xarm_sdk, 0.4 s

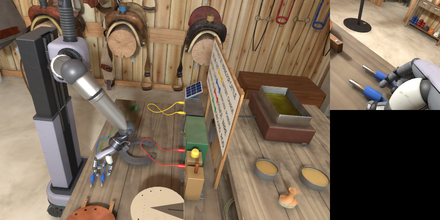R 327 -493 22, 8 -45 -89, -98 -19 0, 16, tips 13 20 105, 13 59 105, 6 37 62, -9 33 55. Base. Camera 563 -1122 759, -1 84 -54, 100 6 7
arm.set_servo_cartesian([327.2, -493.0, 22.2, 179.8, -26.9, -79.2])
arm.set_gripper_position(165)
arm.move_thumb(12.5, 19.6, 104.7)
arm.move_index(13.0, 58.7, 105.0)
arm.move_middle(5.5, 37.1, 61.8)
arm.move_ring(-8.6, 33.4, 55.4)
base.move(0.0, 0.0, 0.0)

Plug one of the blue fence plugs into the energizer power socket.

arm.set_servo_cartesian([327.9, -494.7, 11.8, 179.9, -26.9, -79.1])
arm.set_gripper_position(168)
arm.move_thumb(12.6, 19.6, 104.7)
arm.move_index(12.9, 58.3, 105.0)
arm.move_middle(5.5, 37.2, 61.5)
arm.move_ring(-8.6, 33.4, 55.3)
base.move(0.0, 0.1, 0.0)
